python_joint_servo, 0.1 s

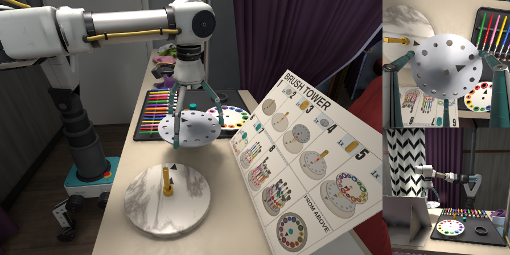R joints 130 68 -122 82 -78 91 128, 542 -454 121, 0 1 -100, 46 89 1, 175, tips 0 -97 198, 85 49 198, -84 49 198. Torso joints 283. Base. Camera 489 -973 466, 9 83 -56, 99 -11 0
arm.servo_j([2.261, 1.194, -2.132, 1.440, -1.365, 1.596, 2.236])
arm.gripper.move(0.175)
arm.move_thumb(0.000, -0.097, 0.198)
arm.move_index(0.085, 0.049, 0.198)
arm.move_middle(-0.084, 0.049, 0.198)
torso.move(0.283)
base.move(0.000, 0.000, 0.000)

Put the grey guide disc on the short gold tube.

arm.servo_j([2.345, 1.332, -2.162, 1.400, -1.442, 1.671, 2.364])
arm.gripper.move(0.167)
arm.move_thumb(0.000, -0.075, 0.204)
arm.move_index(0.057, 0.032, 0.206)
arm.move_middle(-0.057, 0.033, 0.205)
